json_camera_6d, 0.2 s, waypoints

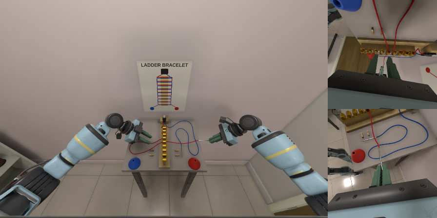R 271 178 617, -57 55 61, 13 -67 73, 3. L -82 166 596, 71 54 45, 13 -73 68, 25. Base. Head 0 40. Camera 621, 0 -77 -64
{"right": {"position": [0.271, 0.178, 0.617], "rotation": [-0.815, -0.491, -0.309, 0.128, -0.672, 0.729], "gripper": 0.003}, "left": {"position": [-0.082, 0.166, 0.596], "rotation": [-0.695, 0.420, 0.584, 0.129, -0.726, 0.676], "gripper": 0.025}, "base": [0.000, 0.000, 0.000], "head": [0.000, 0.699]}

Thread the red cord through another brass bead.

{"right": {"position": [0.332, 0.172, 0.606], "rotation": [-0.846, -0.471, -0.252, 0.167, -0.681, 0.713], "gripper": 0.000}, "left": {"position": [-0.082, 0.166, 0.596], "rotation": [-0.695, 0.422, 0.582, 0.129, -0.724, 0.678], "gripper": 0.025}, "base": [0.000, 0.000, 0.000], "head": [0.000, 0.699]}
